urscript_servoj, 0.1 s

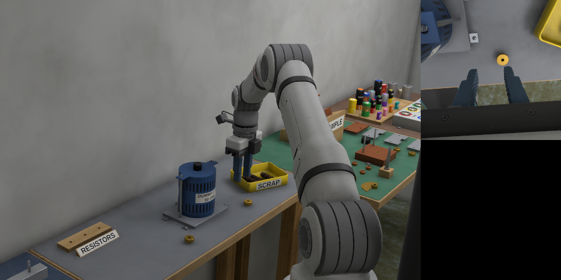R joints 54 57 66 0 57 -42, 461 -557 901, 0 0 -100, -20 -98 0, 35. Torso joints 541. Camera -109 852 1603, 40 -84 -37, -90 -44 4
servoj([0.9469, 1.0018, 1.1483, -0.0010, 0.9978, -0.7412])
rq_move(173)
set_torso([0.541])

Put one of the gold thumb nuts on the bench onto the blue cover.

servoj([0.9794, 1.0581, 1.1308, -0.0042, 0.9504, -0.7717])
